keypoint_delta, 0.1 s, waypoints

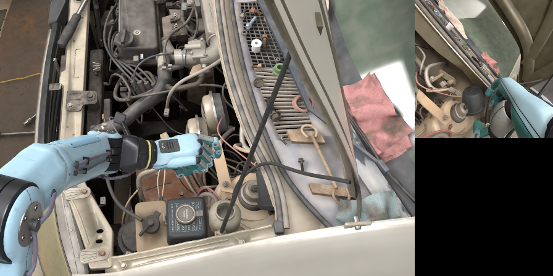R -15 1071 548, 51 86 -5, 83 -47 30, 38, tips 15 11 114, 15 83 115, 6 44 74, -10 40 66, -21 39 60. Camera 2007, -1 87 50, 100 1 0

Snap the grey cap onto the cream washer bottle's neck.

R493529497493498474496506498t500500500i500500500m500500500r500500501l501500500
